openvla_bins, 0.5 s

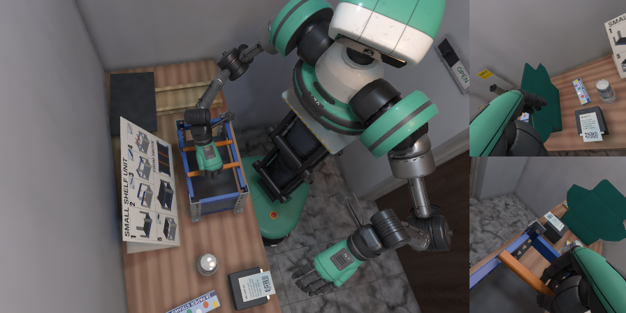R -72 44 1090, -8 41 91, 40 85 -35, 11, tips 14 32 124, 22 58 126, 4 57 125, -12 55 122, -28 54 109. L 198 265 778, -10 40 91, 80 -50 31, 96, tips 15 12 123, 21 -106 124, 4 -106 125, -13 -107 122, -28 -104 102. Base. Camera 1228, 10 -40 -91

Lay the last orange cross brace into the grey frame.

127 132 138 127 130 134 0 129 127 129 128 128 128 128 128 128 128 128 128 128 128 128 128 128 128 128 128 128 255 128 128 128 128 128 128 128 128 128 128 128 128 128 128 128 128 128 128
